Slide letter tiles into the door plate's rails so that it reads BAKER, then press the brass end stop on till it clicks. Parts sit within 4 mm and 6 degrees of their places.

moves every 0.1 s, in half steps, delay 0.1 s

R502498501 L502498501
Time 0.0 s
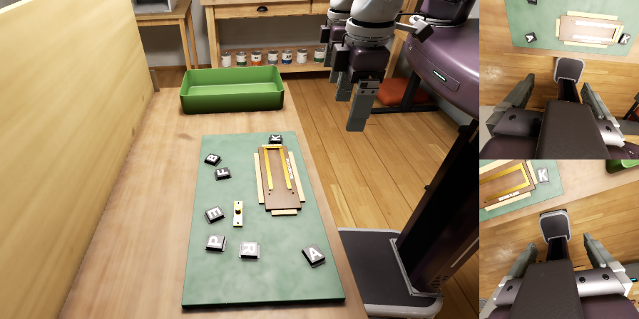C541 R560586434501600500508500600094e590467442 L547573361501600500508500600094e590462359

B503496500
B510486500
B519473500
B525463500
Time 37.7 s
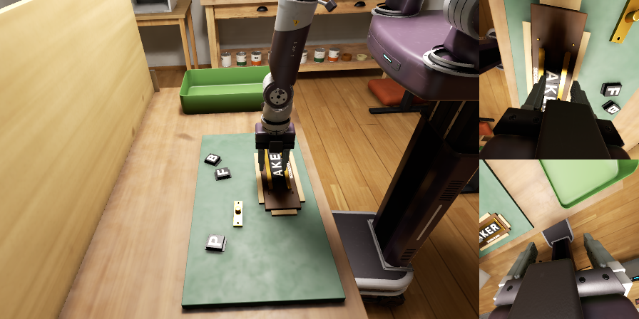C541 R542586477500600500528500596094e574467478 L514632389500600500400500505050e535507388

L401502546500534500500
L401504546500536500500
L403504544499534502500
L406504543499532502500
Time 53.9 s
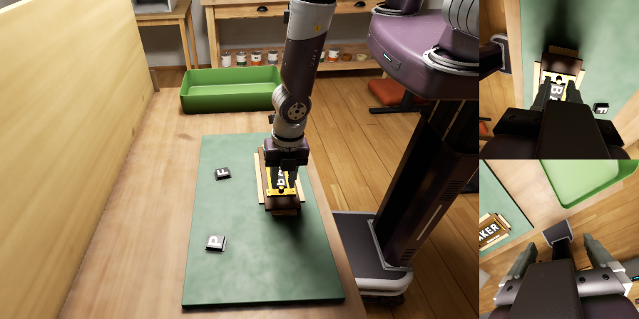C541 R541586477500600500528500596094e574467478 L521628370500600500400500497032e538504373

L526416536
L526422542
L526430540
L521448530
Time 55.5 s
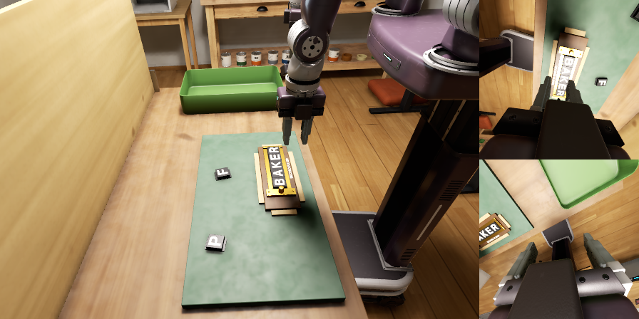C541 R542586477500600500528500596094e574467478 L528604381500600500400500497032e552481382

done
